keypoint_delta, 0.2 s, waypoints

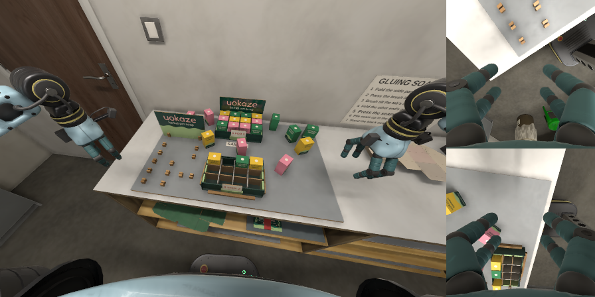R 405 374 250, 1 100 0, -2 0 -100, 59, tips 19 -38 131, 19 37 131, -19 37 131, -19 -37 131. L -371 374 293, 1 100 0, 72 -1 -69, 58, tips 18 37 131, 19 -37 131, -19 -37 131, -19 37 131. Base. Head 3 50. Camera 614, 0 77 64, 100 0 0

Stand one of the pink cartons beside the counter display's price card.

R500500500500500505500500496t500499500i500500500m500501500r500500500 L500500500503500497497500503t500500500i500500500m500499500r500500500 B490477548
